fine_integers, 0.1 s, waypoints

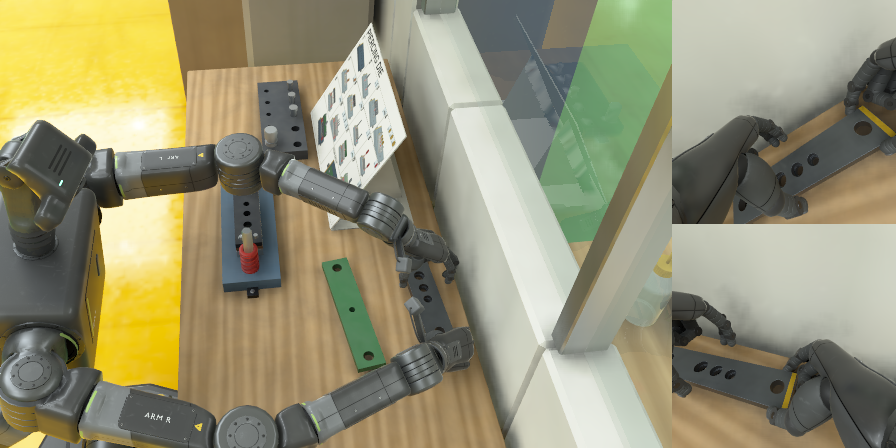R 741 -75 17, -6 66 -75, 100 8 -1, 30, tips 15 18 124, 15 82 125, 6 44 65, -10 41 58, -21 41 53. L 737 45 42, 0 0 -100, -100 -7 0, 78, tips 15 0 124, 24 -93 125, 7 -94 126, -10 -40 66, -22 -39 60. Base. Camera 426 -789 1163, 10 67 -74, 99 -13 1
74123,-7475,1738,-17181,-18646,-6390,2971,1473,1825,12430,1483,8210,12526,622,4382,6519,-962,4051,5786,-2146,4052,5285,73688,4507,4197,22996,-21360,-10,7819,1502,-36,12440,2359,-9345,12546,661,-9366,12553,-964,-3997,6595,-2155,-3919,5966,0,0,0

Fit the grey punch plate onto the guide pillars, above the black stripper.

74123,-7475,2338,-17248,-18784,-6270,1527,2003,6310,10721,2064,3760,11034,622,4483,6273,-968,4104,5673,-2149,4169,5056,73688,4507,3597,22854,-21231,379,7808,1503,-36,12440,2355,-9352,12545,657,-9373,12554,-967,-4004,6557,-2140,-3918,5967,0,-17,-13
